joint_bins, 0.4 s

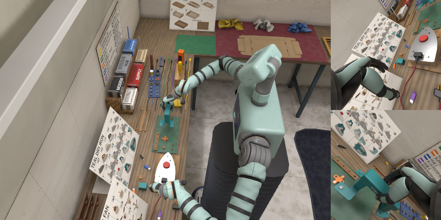R joints 17 65 -39 113 48 -63 70, 425 -320 176, 0 1 -100, 100 1 0, 26, tips 13 19 104, 20 57 105, 6 57 105. L joints 17 65 -37 117 63 -57 35, 399 258 193, 0 0 -100, -87 50 0, 60, tips 12 -3 104, 20 -76 105, 6 -76 105. Torso joints 401. Base. Camera 275 881 1487, 9 -67 -74, -99 -12 -1

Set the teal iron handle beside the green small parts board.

119 108 120 85 101 170 103 35 128 128 128 128 128 128 128 128 128 128 128 128 128 128 128 128 191 128 128 128 128 128 128 128 128 128 128 128 128 128
